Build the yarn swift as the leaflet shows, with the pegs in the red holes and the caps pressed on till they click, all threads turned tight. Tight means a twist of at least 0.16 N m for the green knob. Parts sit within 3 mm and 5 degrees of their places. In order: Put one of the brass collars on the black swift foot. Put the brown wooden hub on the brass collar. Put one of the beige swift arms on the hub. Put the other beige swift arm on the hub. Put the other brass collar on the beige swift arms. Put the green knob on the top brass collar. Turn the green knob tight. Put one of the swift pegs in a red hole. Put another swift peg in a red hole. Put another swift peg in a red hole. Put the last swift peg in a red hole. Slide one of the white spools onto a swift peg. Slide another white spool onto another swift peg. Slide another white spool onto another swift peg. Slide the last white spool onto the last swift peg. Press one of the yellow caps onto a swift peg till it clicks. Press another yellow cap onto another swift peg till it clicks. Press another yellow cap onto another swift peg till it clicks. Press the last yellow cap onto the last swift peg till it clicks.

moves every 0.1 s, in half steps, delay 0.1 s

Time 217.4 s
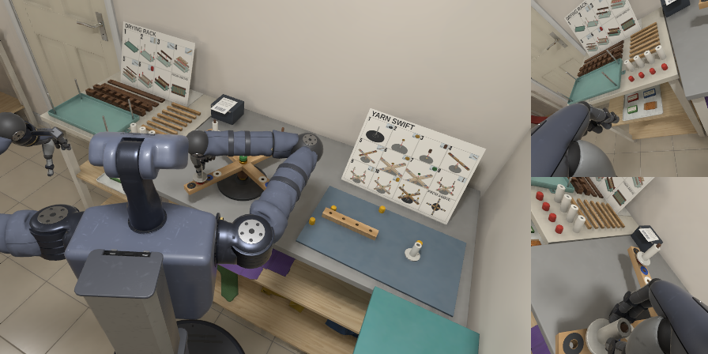C544 R460710473500600500496500600013t515533624i524562625m506560625r490543556l478542551e542664451 L356691455500600500500500400096t515512623i521394624m504394625r487393622l472396602e311673371

R500504498t500499500i500501500m500501500
Rt499498500i500502500m500502500
R500500500t499497500i500503500m500503500
Rt500496500i500504500m500504500
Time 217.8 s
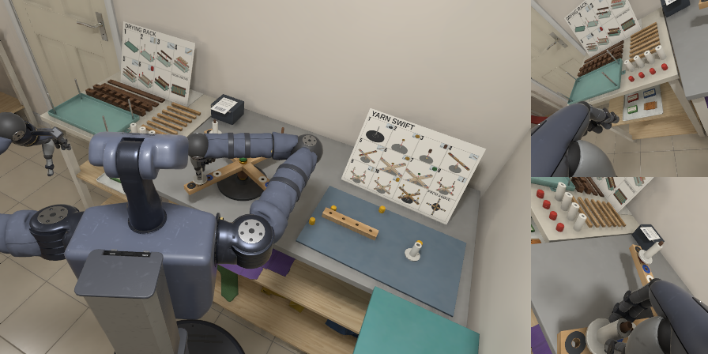C544 R460711472499600500496500600016t515531625i524563625m506561625r490543556l478542551e542665451 L356691455500600500500500400096t515512623i521394624m504394625r487393622l472396602e311673371

Rt500492500i500508500m500510500r500498504l500498503
Ri500506500r500499503l501497505
Rr500498506l500499503
Rl501499505
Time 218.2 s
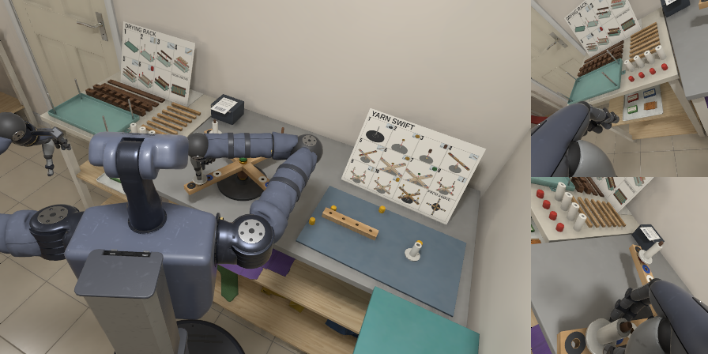C544 R460711473500600500496500600032t515524625i524571625m506570625r490541558l478540553e542665451 L356691455500600500500500400096t515512623i521394624m504394625r487393622l472396602e311673371

R500498500
R500488500r500500502l501499504
R502476500r500500502
R508454500r500500502
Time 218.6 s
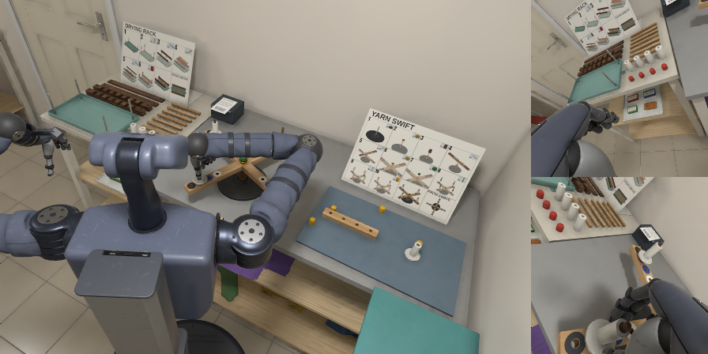C544 R460710473499600500496500600035t514522625i524572625m506572625r490540563l479539558e542664451 L356691455500600500500500400096t515512623i521394624m504394625r487393622l472396602e311673371

R518434501t501498500i500502500m500501500r500500502
R540424500r500500502
R566428503500502500500m500501500
R588446503500508500500e572484447
